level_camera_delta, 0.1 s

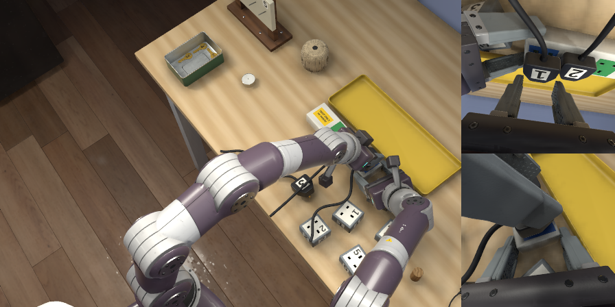R 196 1270 578, -27 62 74, 92 -6 38, 64. L 187 1201 606, 50 80 34, -56 0 83, 45. Camera 1293, -11 88 46, 99 12 0

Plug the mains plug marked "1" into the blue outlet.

R499505500499500500497 L500500500500500500473
